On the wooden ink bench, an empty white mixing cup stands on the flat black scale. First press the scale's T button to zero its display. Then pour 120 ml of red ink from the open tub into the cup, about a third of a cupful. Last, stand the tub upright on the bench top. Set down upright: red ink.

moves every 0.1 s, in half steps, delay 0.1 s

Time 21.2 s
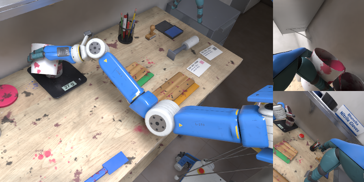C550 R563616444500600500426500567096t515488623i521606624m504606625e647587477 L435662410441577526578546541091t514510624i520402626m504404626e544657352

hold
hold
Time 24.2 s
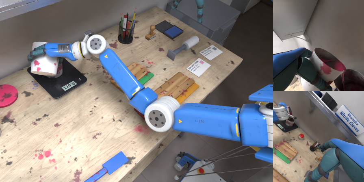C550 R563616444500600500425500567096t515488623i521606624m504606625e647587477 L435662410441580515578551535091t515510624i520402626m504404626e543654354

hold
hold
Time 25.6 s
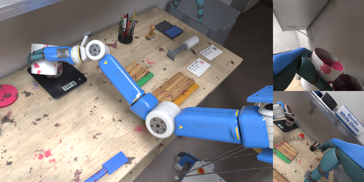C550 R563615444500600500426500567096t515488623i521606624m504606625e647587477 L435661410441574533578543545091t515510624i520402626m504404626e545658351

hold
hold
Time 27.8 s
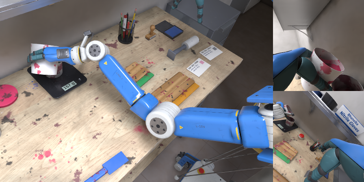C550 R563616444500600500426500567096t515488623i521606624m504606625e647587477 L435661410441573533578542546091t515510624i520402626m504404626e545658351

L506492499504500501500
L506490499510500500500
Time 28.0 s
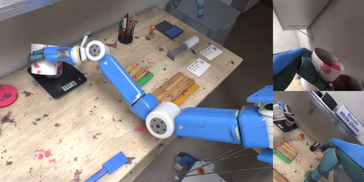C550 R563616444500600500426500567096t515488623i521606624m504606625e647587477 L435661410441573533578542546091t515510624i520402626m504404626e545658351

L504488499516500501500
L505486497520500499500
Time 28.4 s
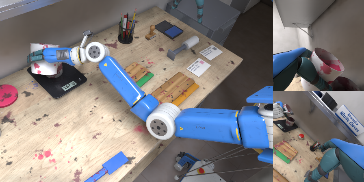C550 R563616444500600500425500567096t515488623i521606624m504606625e647587477 L435661410441570540578538550091t515510624i520402626m504404626e546659351

L513482462534500502500
L520490445535502500500e516542452
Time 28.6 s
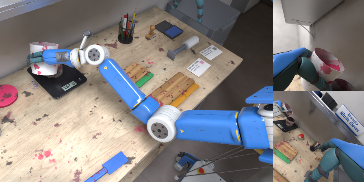C550 R563616444500600500425500567096t515488623i521606624m504606625e647587477 L435659409441565547578532554091t515510624i520402626m504404626e547662349

L527496436535504500500e524550441
L536496433535506500500e533552441
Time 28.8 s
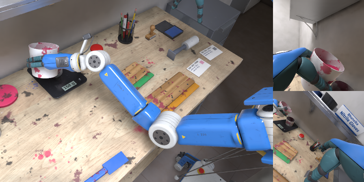C550 R563616444500600500425500567096t515488623i521606624m504606625e647588477 L437658402441557557579524557091t514509624i520402626m504404626e550669341

L548500435535508500500e541554438
L556502437533510500500e546552433
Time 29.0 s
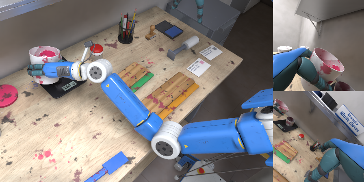C550 R563616444500600500426500567096t515488623i521606624m504606625e647587477 L440659398442552563580518558091t514509624i520402626m504404626e552672338

L566508436533514500500e554550424
L574512438531518499500e559546417
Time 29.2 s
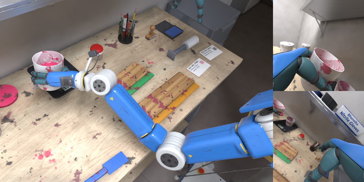C550 R563615444500600500426500567096t515488623i521606624m504606625e647587477 L445659392445544571581511557091t514509624i520402626m504404626e557677332

L580522439525520498500e562540409
L583528443517522497500e563532403
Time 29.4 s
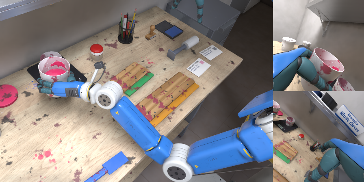C550 R563616444500600500425500567096t515488623i521606624m504606625e647587477 L454661384450534580586504552091t514509624i520402626m504404626e566684319

L584534450508522499500e561520403
L581542455504520501500e561512405
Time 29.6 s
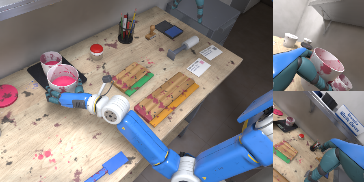C550 R563616444500600500426500567096t515488623i521606624m504606625e647587477 L462665379457531585589500545091t514509624i520402626m504404626e573686309

L574556462500516500500
L564562469500514500500
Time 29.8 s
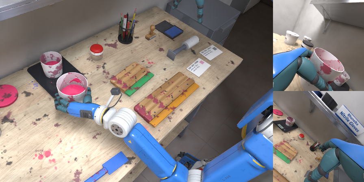C550 R563616444500600500426500567096t515488623i521606624m504606625e647588477 L470670375462530588592500540091t514509624i520402626m504404626e579688300

L548562480500510500500
L535560486
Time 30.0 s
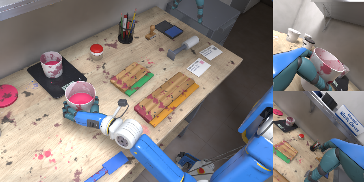C550 R563615444500600500426500567096t515488623i521606624m504606625e647588477 L475675372465530589593500536091t514509624i520402626m504404626e582688297

L519546493500502500500
L511532498
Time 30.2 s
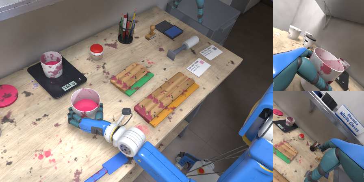C550 R563615444500600500426500567096t515488623i521606624m504606625e647588477 L479683370467530590594500535091t514509624i520402626m504404626e588688294

L506520499
L504516499
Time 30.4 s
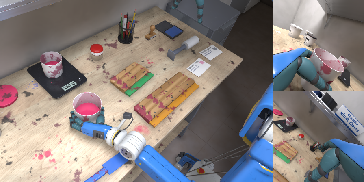C550 R563615444500600500426500567096t515488623i521606624m504606625e647588477 L479686371467530590594500534091t514509624i520402626m504404626e589689294

L504506499
hold
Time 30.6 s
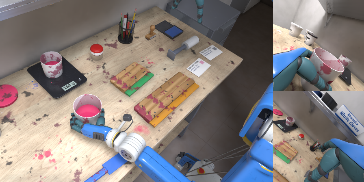C550 R563616444500600500426500567096t515488623i521606624m504606625e647588477 L479687370467530590594500534091t514509624i520402626m504404626e589689294

hold
hold
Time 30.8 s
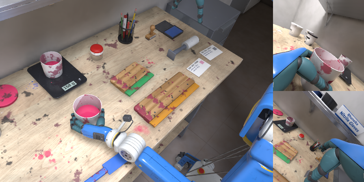C550 R563615444500600500426500567096t515488623i521606624m504606625e646588477 L479688370467530590594500534091t515509624i521402626m504404626e589689294

hold
Lt500473504i500516502m500515499
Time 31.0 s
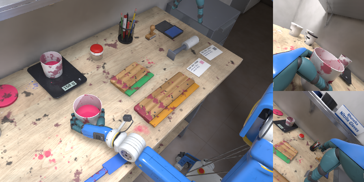C550 R563615444500600500425500567096t515488623i521606624m504606625e646588477 L479688370467530590594500534091t515509624i521402626m504404626e589689294

L502498498t500488503i500507502m500507500
Lt500501500i500499500m500499500
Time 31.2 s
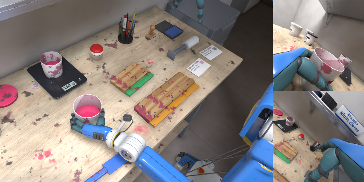C550 R563616444500600500426500567096t515488623i521606624m504606625e646588477 L479688371467530590594500534091t515509624i521402626m504404626e589689294

Lt500502499i500498500m500498500
Lt500503498i500498500m500496500
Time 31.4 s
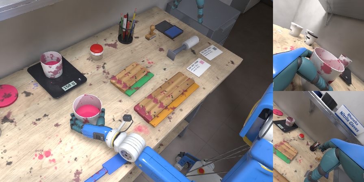C550 R563615444500600500426500567096t515488623i521606624m504606625e646588477 L479688370467530590594500534096t515513623i521398625m504402626e589689294

Lt499507496i500488494m500482494
L504498501t500514490i500486491m500481492
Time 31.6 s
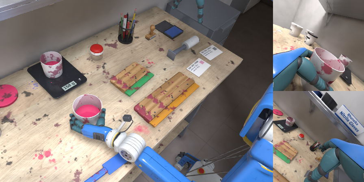C550 R563615444500600500425500567096t515488623i521606624m504606625e646588477 L479688370467530590594500534096t516515622i521395624m504400626e589689294

Lt498512492i500487491m500487494
Lt500504498i500495495
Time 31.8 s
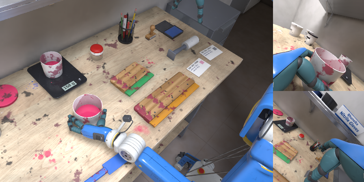C550 R563615444500600500425500567096t515488623i521606624m504606625e646588477 L479688370467530590594500534096t515522618i521387621m504387621e589689294

L506492491t501496503i500500499
L510486477t501496503i500502502
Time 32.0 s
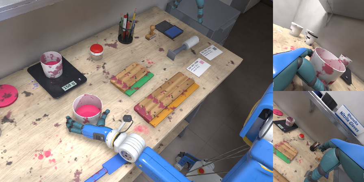C550 R563615444500600500425500567096t515488623i521606624m504606625e646588477 L479688370467530590594500534096t514527615i521381616m504383619e589689294

L517476458t500498501
L524466443i500501501
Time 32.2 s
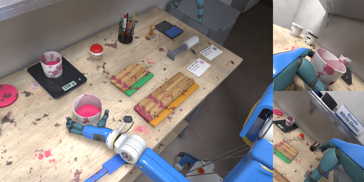C550 R563616444500600500425500567096t515488623i521606624m504606625e646588477 L480687368467530590594500534096t516524617i521383617m504383619e590688292

L528454432
L529444428e517460424
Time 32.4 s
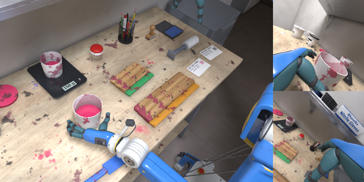C550 R563615444500600500425500567096t515488623i521606624m504606625e646588477 L482685363467530590594500534096t515523618i521383618m504383619e592686287

L527436436
L524432443
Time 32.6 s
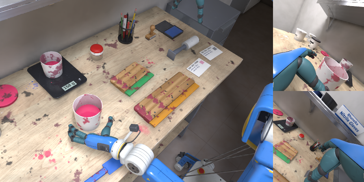C550 R563615444500600500425500567096t515488623i521606624m504606625e646588477 L485680356467530590594500534096t515523618i521384618m504383619e594683280

L517442458
L513454470
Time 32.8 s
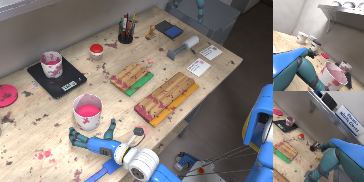C550 R563615444500600500426500567096t515488623i521606624m504606625e646588477 L487672349467530590594500534096t515523618i521384618m504383619e596677271

L509472483
L505486495
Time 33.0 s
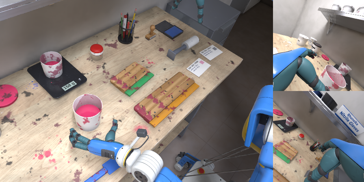C550 R563615444500600500426500567096t515488623i521606624m504606625e646588477 L488669346467530590594500534096t515523618i521384618m504383619e596676270

hold
hold
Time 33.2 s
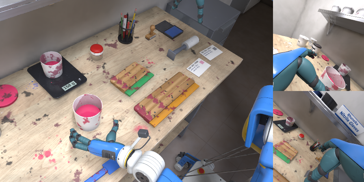C550 R563615444500600500426500567096t515488623i521606624m504606625e647588477 L489667346467530590594500534096t515523618i521384618m504383619e596675269

hold
hold
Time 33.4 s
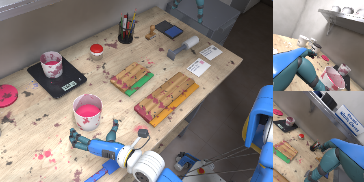C550 R563615444500600500426500567096t515488623i521606624m504606625e646588477 L488667346467530590594500534096t515523618i521384618m504383619e596675269

hold
L502498500
